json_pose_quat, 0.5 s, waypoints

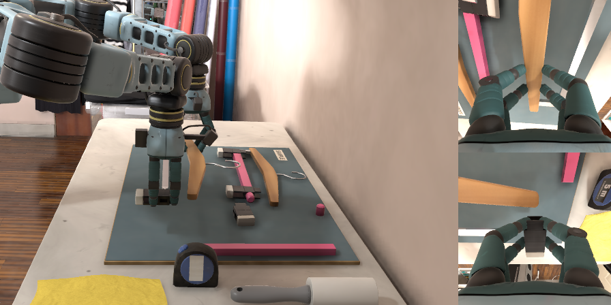R 312 -333 94, -2 0 -100, -39 -92 0, 10, tips 19 -12 129, 19 14 130, -19 20 130, -19 -19 130. L 486 -85 98, -1 -3 -100, -95 31 0, 20, tips 19 17 130, 19 -19 131, -19 -17 131, -19 16 131. Base. Camera -71 -1202 491, 48 82 -31, 87 -49 5
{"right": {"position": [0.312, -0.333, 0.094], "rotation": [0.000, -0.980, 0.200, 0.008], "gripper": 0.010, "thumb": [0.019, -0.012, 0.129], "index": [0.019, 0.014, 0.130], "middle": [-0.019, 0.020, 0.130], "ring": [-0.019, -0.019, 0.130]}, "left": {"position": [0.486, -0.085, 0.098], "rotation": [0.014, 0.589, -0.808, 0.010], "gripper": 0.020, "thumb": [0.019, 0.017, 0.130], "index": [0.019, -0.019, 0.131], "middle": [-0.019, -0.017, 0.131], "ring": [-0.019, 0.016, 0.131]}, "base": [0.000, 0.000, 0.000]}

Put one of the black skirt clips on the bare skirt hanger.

{"right": {"position": [0.316, -0.329, 0.096], "rotation": [-0.003, -0.979, 0.205, 0.010], "gripper": 0.000, "thumb": [0.019, 0.011, 0.116], "index": [0.019, -0.023, 0.105], "middle": [-0.019, -0.019, 0.107], "ring": [-0.019, 0.019, 0.107]}, "left": {"rotation": [0.018, 0.589, -0.808, 0.011], "gripper": 0.006, "thumb": [0.019, -0.011, 0.116], "index": [0.019, 0.022, 0.105], "middle": [-0.019, 0.022, 0.104], "ring": [-0.019, -0.023, 0.104]}, "base": [0.000, 0.000, 0.001]}
